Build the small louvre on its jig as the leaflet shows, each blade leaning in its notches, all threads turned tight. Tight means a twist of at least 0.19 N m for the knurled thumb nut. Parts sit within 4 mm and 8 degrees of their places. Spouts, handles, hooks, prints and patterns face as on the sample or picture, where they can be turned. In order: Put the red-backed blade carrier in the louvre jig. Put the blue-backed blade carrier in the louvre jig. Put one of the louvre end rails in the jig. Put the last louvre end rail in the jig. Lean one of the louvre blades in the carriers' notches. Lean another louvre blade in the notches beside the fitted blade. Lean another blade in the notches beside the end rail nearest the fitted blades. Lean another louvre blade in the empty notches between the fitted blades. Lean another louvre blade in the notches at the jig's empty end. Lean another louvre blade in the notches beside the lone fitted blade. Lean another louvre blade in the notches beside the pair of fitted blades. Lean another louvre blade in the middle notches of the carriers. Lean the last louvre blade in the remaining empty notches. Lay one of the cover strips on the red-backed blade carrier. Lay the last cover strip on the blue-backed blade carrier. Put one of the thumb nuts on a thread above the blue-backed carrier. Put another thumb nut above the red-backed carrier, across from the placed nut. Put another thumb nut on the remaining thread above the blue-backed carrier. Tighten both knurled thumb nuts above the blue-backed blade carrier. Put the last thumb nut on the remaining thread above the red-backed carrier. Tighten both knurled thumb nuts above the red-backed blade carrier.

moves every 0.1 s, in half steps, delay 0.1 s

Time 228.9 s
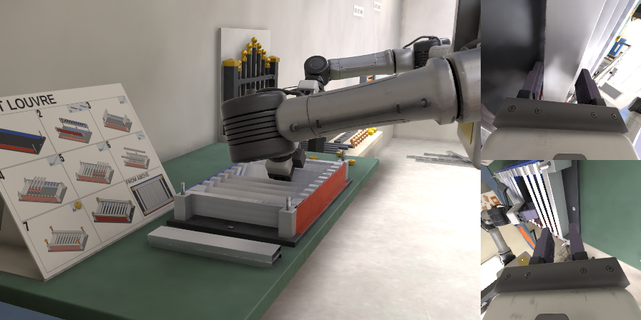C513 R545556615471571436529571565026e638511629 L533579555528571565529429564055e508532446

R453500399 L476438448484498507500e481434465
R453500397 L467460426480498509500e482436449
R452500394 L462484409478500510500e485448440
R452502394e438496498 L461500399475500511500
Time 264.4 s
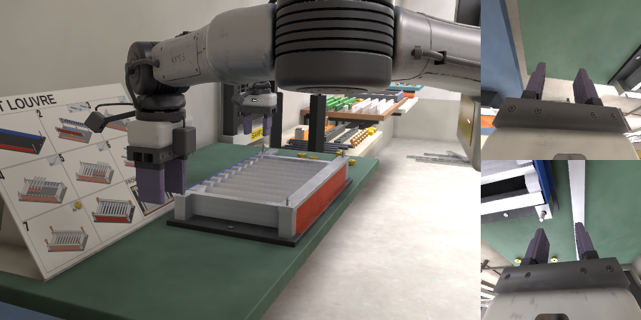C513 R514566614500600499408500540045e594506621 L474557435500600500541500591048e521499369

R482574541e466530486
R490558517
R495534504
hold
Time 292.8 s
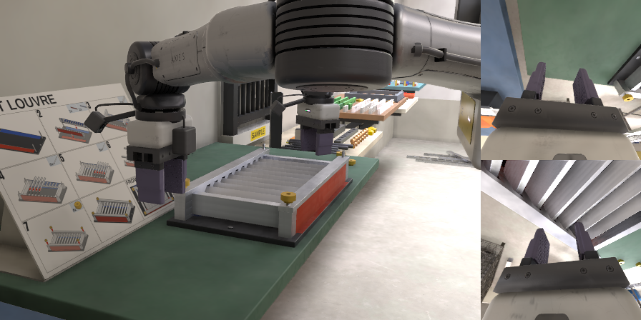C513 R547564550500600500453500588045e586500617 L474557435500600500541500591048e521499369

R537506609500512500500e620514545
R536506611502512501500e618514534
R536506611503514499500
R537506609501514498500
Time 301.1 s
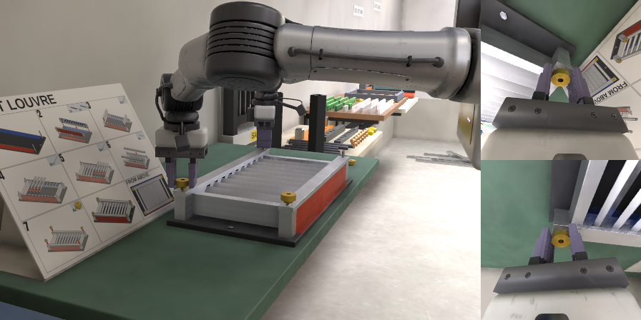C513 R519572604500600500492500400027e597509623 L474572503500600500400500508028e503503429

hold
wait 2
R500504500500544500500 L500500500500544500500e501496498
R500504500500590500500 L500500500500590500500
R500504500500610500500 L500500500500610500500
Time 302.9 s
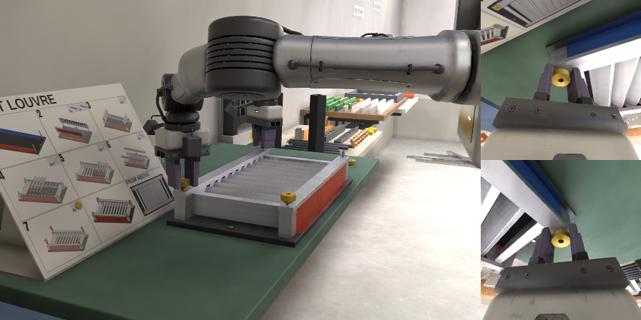C513 R519572604500600500449500586027e597509623 L474572502500600500587500549027e502507428

R501504503500612500500 L501500503500612500500e501500498
R501504503500612500500 L501500503500612500500
R501504503500612500500 L501500503500612500500
R501504503500612500500e498496499 L501500503500612500500e498506499
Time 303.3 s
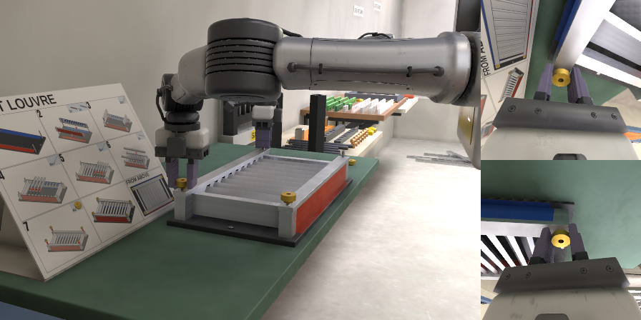C513 R519572604500600500527500596027e597509623 L474572502500600500595500470027e502508428

R502504501500612500500 L501500503500612500500
R502504501500612500500 L501500503500612500500e499502502
R502504501500612500500 L502500501500612500500
R502504501500612500500 L502500501500612500500e498500499
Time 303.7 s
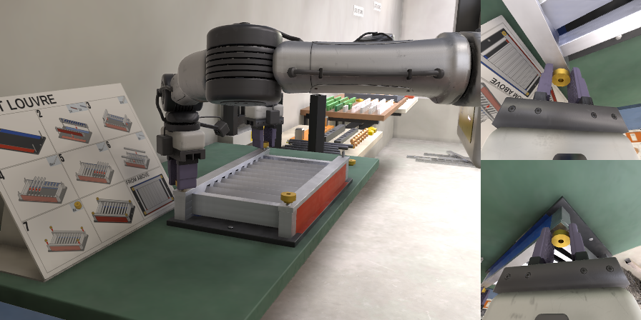C513 R519572604500600500588500547027e597509623 L474572503500600500543500410027e502509428

R502504501500612500500e502500501 L502500501500612500500
R502504501500612500500 L502500501500612500500
R502504501500612500500e499498502 L502500501500612500500
R502504501500612500500 L502500501500612500500
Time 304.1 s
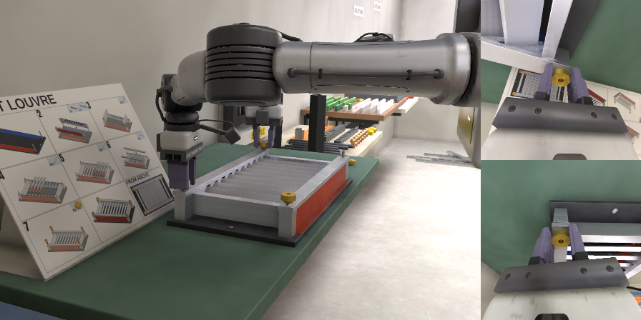C513 R519572604500600500595500469027e597509623 L474572503500600500464500407027e502510427

R502504501500604500510 L500500500500604500510
R502504501500568500506 L500500500500566500507
L500500500500526500500
hold
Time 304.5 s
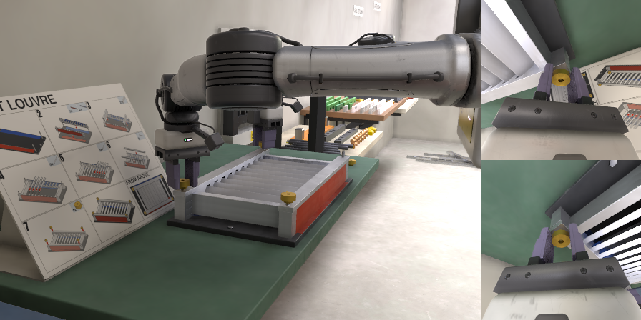C513 R519572604500600500554500416033e597509623 L474572503500600500413500451031e502511427

hold
hold
hold
hold
R500500500500456500500e498492499 L500500500500456500500e499492502
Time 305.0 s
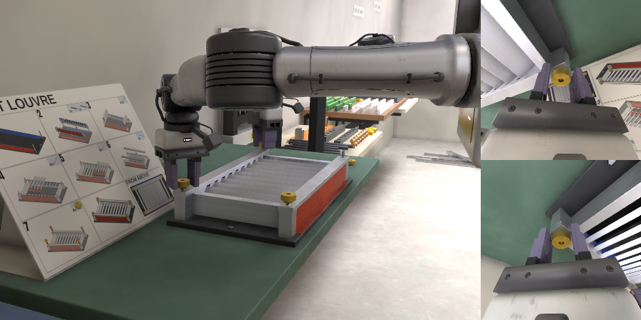C513 R519573604500600500553500415033e597509623 L474572503500600500412500453034e502511427

R500500500500412500500 L500500500500410500500
R497498501500392500500 L500500500500390500500
R497498501500390500500 L500500500500390500500e499494502
R498500499500390500500e497500498 L502502501500390500500
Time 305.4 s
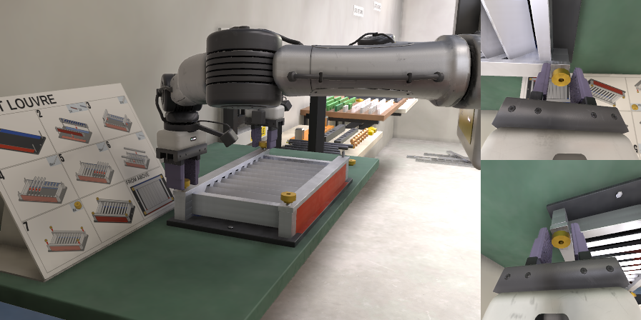C513 R519572605500600500592500460033e597509623 L474572503500600500455500411034e502511427

R500500500500390500500 L502500501500390500500
R500500500500390500500e497498501 L500500500500390500500
R500500500500390500500 L500500500500390500500
R498500499500390500500 L500500500500390500500
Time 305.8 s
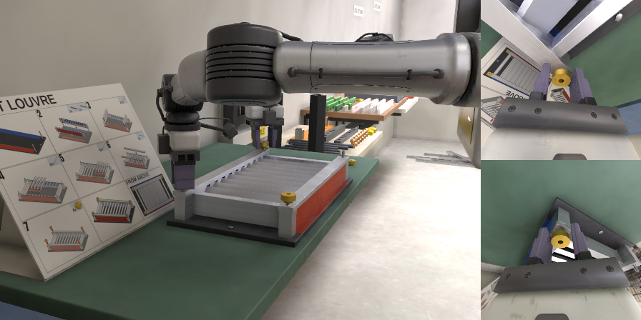C513 R519572604500600500592500538033e597509623 L474572503500600500533500406034e502509428

R497500501500390500500e497500501 L500502500500390500500e499496502
R500500500500390500500 L500500500500390500500
R500500500500390500500e499500502 L500500500500390500500e501492503
R500500500500390500500 L500500500501390498500
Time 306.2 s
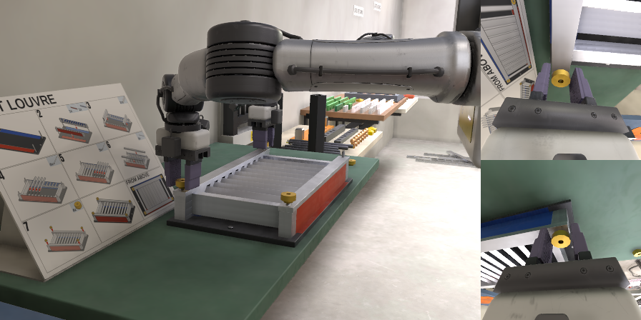C513 R519572604500600500536500593033e597509623 L474572503499600500591500459034e502509428

R498498499500390500500e496498500 L500498500501390498500
R498500499501390498500 L500498500500390500500
R500500500500390500500 L500500500500390500500e500492504
R501500498500390500500 L500502500500390500500
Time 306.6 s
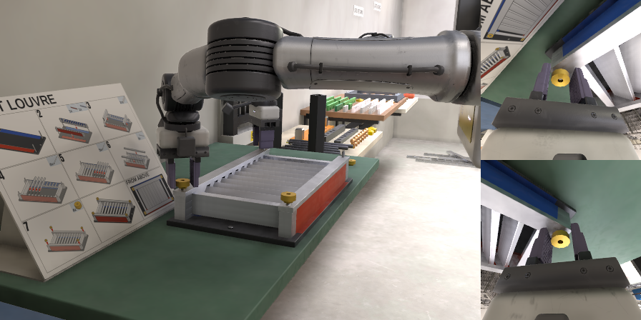C513 R518572604500600500458500591033e596509622 L474572503500600500593500537034e502508428

R503500499500390500500e500496500 L500500500500390500500e501498498
R501500498500390500500 L500500500500390500500e500496504
R500498500500390500500 L498500499500390500500
R500500500500390500500 L500500500500390500500e501492503
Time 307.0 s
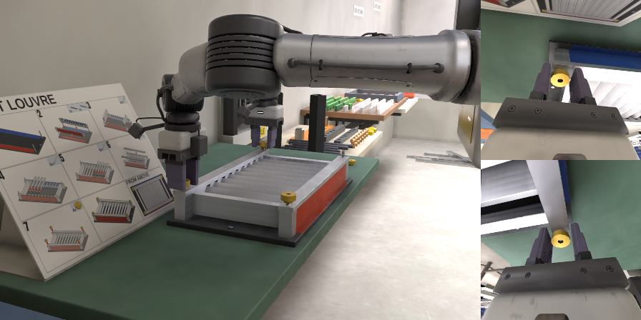C513 R519572604500600500405500532033e597509622 L474572503500600500537500593034e502507429

R502500501500390500500e499498502 L500498500500390500500
R502500501500390500500 L500500500500390500500
R502498501500390500500 L500500500500390500500
R500500500500390500500e499500502 L501502498500390500500e501494498
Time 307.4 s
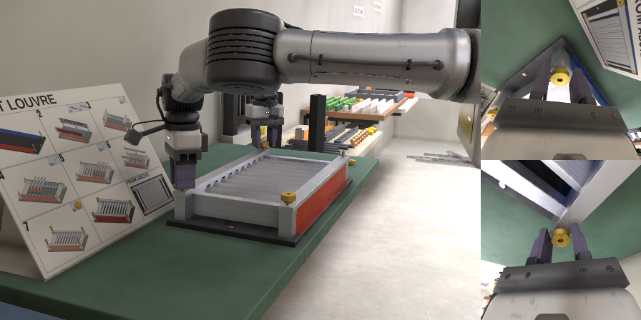C513 R519572604500600500411500454033e597509623 L474572503500600500459500591034e502505429

R500500500500396500500 L501500498502398501500
R500500500500434500500 L500500500500434500500
R500500500500476500500
R500500500
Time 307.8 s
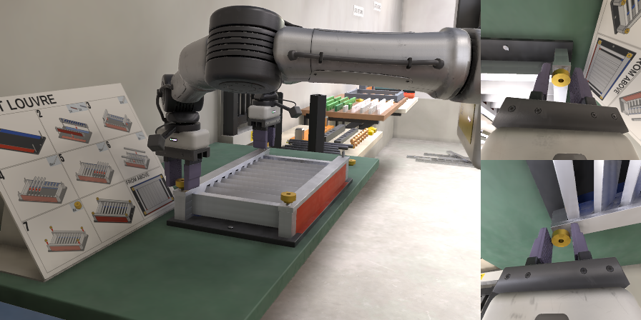C513 R519572604500600500452500412033e597510623 L474572503500600500415500553034e502504429

R500500500500500500482 L500500500502500501482
hold
hold
hold
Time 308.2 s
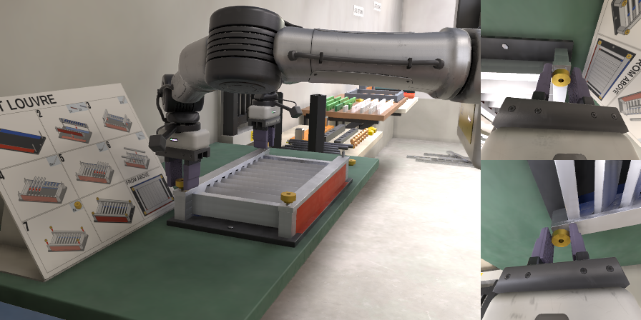C513 R519572604500600500452500412027e597510623 L474572503500600500415500552028e502504429

hold
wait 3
R500500500500546500500 L500500500500546500500e500496504
R500500500500590500500e499496502 L500500500500590500500
R500500500500608500500 L500500500500608500500
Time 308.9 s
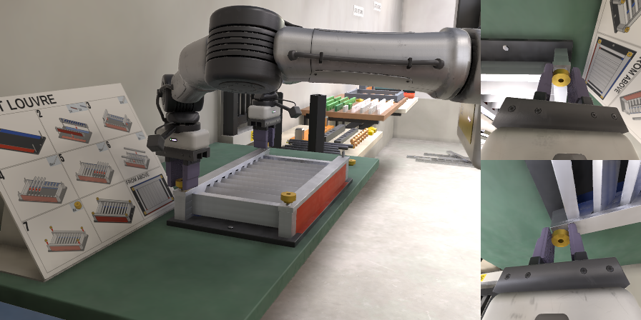C513 R519572604500600500442500418026e597510623 L474572503500600500422500562027e502504429

R500500500500610500500 L500500500500610500500
R500500500500610500500e502498501 L499500502500612500500
R500500500500610500500 L499500502500612500500
R500500500500610500500 L499500502500610500500
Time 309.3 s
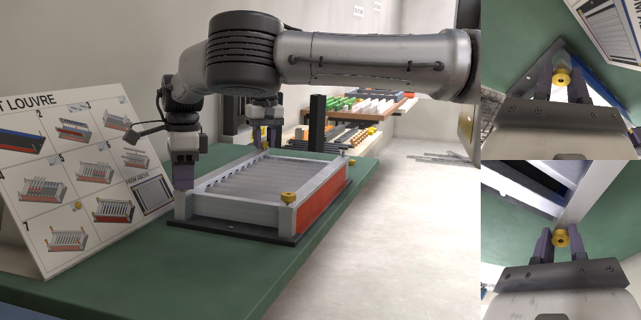C513 R519572604500600500401500484026e597509623 L474572503500600500490500600027e502506428

R502500501500610500500e498498499 L499500502499610502500e501502503
R502500501500610500500 L499500502499610502500
R502500501500610500500 L499500502500610500500
R502500501500612500500e498496499 L499500502500610500500e501502503
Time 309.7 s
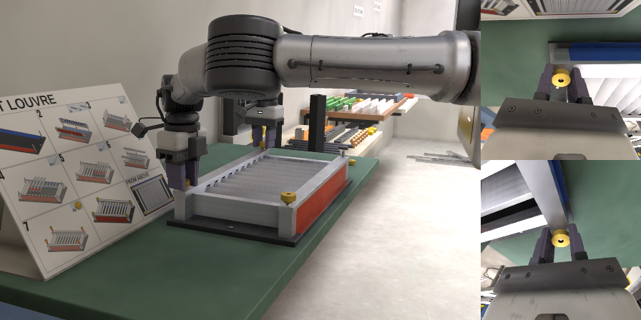C513 R519572604500600500420500560026e597509623 L474572502500600500565500576027e502507428

R502500501500612500500 L499500502499610502500
R502500501500610500500 L499500502499612502500
R502500501500610500500 L499500502500612500500e500506500
R502500501500610500500 L499500502500610500500
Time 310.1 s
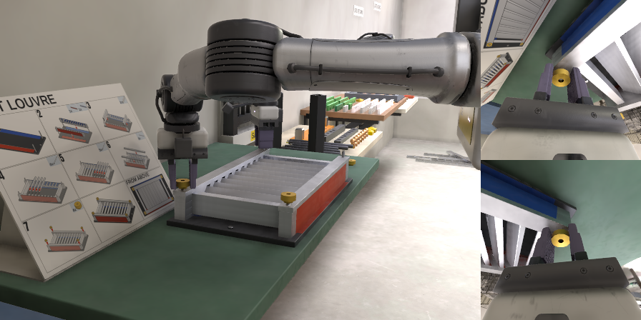C513 R519572604500600500489500599026e597509623 L474572502500600500600500505027e502508428

R502500501500610500500 L501500503502610501500e498502499
R502500501500610500500 L501500503502610501500
R502500501500610500500e499496502 L501500503500610500500
R502500501500610500500 L501500503500610500500
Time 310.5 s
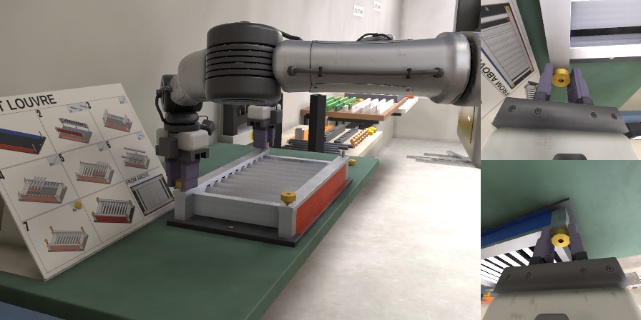C513 R519572604500600500564500577026e597509623 L474572502500600500573500432027e502509428

R500500500500610500500 L501500503502612501500e499498497
R500500500500610500500e499498502 L501500503502612501500
R500500500500610500500 L501500503500610500500
R500500500500612500500 L502500501500610500500
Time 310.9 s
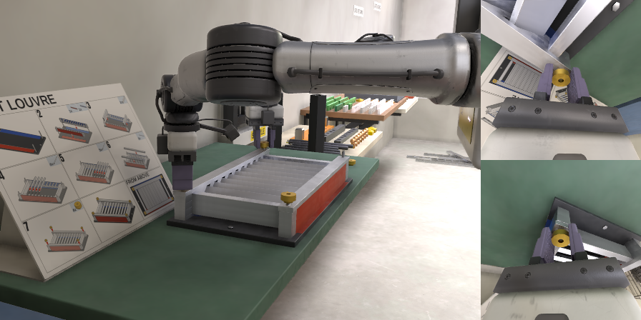C513 R519572604500600500600500507026e597509623 L474572503500600500501500400027e502509428

R500500500500610500500e500498500 L502500501500610500500e499504497
R500500500500610500500 L502500501500610500500
R500500500500604500510 L502500501500604500510
R500500500500566500507 L502500501500566500507
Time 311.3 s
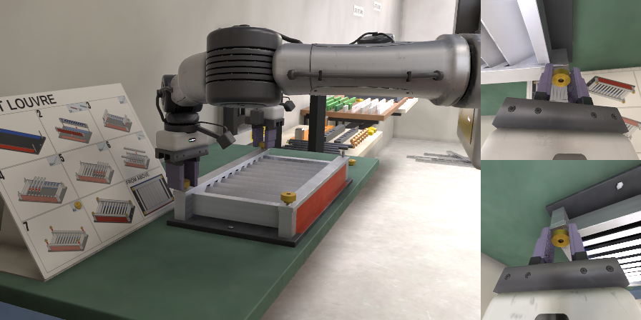C513 R519572604500600500574500433026e597509623 L474572503500600500428500430027e502510428

R500500500500524500500 L500500500500526500500
L500500500
hold
hold
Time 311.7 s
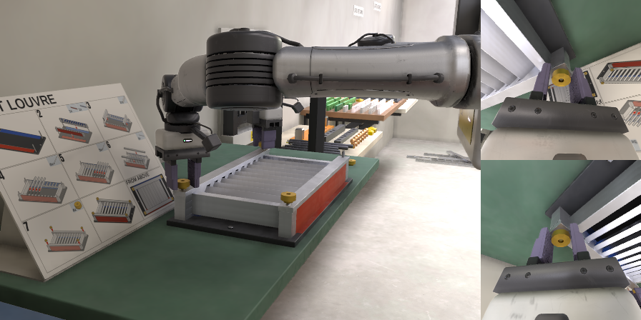C513 R519572604500600500551500414035e597509623 L474572503500600500411500455034e502511427

hold
hold
hold
hold
R500500500500456500500e500494500 L500500500501454498500e499492502
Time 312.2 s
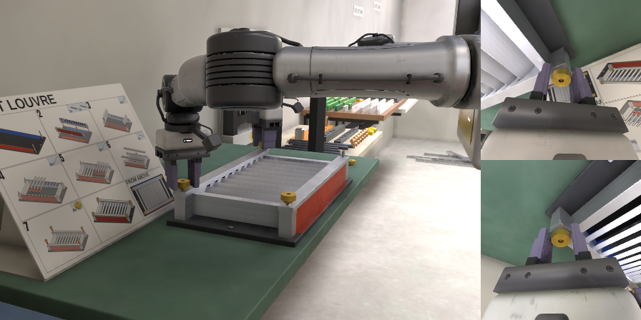C513 R519572604500600500552500414033e597509623 L474572503500600500411500455034e502511428

R500500500500412500500 L500500500501410498500
R500498500500392500500 L500498500500392500500
R500500500500390500500e500498500 L500500500500390500500e499498502
R500500500500390500500 L500500500500390500500
